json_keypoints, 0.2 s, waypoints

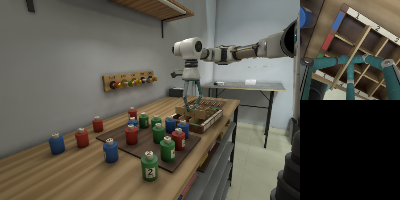R 426 -44 79, 1 2 -100, 0 -100 -2, 0, tips 0 -8 198, 4 3 199, -3 3 199. Base. Camera 104 604 303, 65 -72 -23, -75 -66 -5
{"arm": {"points": [424.2, -46.2, 199.4, 425.9, -34.2, 79.6, 425.8, -54.2, 79.3], "thumb": [0.0, -8.1, 198.4], "index": [4.0, 3.2, 198.6], "middle": [-3.5, 3.2, 198.8]}, "base": [0.0, 0.0, 0.000]}

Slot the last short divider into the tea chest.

{"arm": {"points": [424.4, -46.5, 189.4, 426.1, -20.4, 69.9, 425.9, -68.6, 69.1], "thumb": [0.0, 12.4, 190.1], "index": [-21.2, -11.9, 184.9], "middle": [21.5, -12.0, 185.1]}, "base": [0.0, 0.1, 0.000]}
